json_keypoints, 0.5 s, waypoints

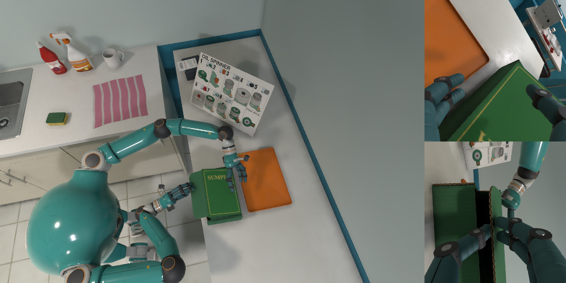R 501 83 104, 93 35 10, -10 -1 99, 2, tips 0 -11 146, 12 8 146, -12 9 147. L 710 72 104, 13 -78 -61, -57 -56 60, 86, tips 0 52 146, 12 -50 147, -12 -51 147. Base. Camera 602 -253 1164, 2 46 -89, 99 -12 -4
{"right": {"points": [389.1, 40.8, 92.4, 501.8, 83.4, 93.3, 499.6, 83.1, 115.0], "thumb": [0.0, -10.8, 145.6], "index": [11.5, 7.5, 146.5], "middle": [-11.5, 8.7, 147.0]}, "left": {"points": [694.1, 166.2, 176.7, 679.7, 42.6, 135.4, 740.0, 102.0, 72.1], "thumb": [0.0, 52.1, 145.8], "index": [11.5, -50.4, 146.8], "middle": [-11.5, -51.0, 146.5]}, "base": [0.0, 0.0, 0.000]}

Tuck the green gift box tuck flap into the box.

{"right": {"points": [391.6, 41.0, 95.1, 504.2, 83.6, 99.5, 501.8, 83.3, 119.3], "thumb": [0.0, 11.8, 132.6], "index": [11.5, -8.2, 137.9], "middle": [-11.5, -9.5, 137.6]}, "left": {"points": [693.7, 166.3, 177.2, 679.3, 42.6, 135.9, 739.6, 102.0, 72.5], "thumb": [0.0, 51.7, 145.8], "index": [11.5, -50.7, 146.8], "middle": [-11.5, -51.3, 146.5]}}
